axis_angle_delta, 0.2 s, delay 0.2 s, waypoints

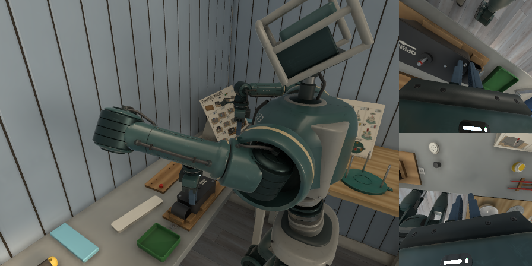R 327 -315 1028, 0 0 -100, 34 -94 0, 15. L 312 100 928, 0 0 -100, -33 94 0, 14. Base. Camera -48 632 1494, 48 -76 -43, -84 -54 1

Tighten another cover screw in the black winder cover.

right position: 0.0 0.0 0.0; rotation: -1.00 0.01 0.03 0.3
left position: -0.1 0.0 0.0; rotation: 0.00 0.00 1.00 56.1
base: 0.0 0.0 0.0
